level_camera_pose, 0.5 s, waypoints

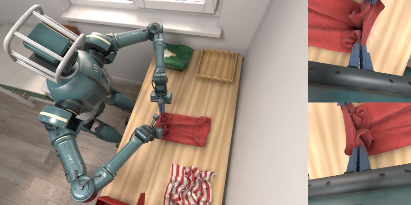R -117 940 284, 19 90 38, 95 -7 -30, 3. L -90 938 395, -7 90 -43, -98 3 21, 4. Base. Camera 1045, -13 89 43, 99 14 0
R471735321519590538595493470003 L478734349493590457402503521004 B500500500

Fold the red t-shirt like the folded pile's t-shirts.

R483722318520590538595492470001 L490722346494590457402504521002
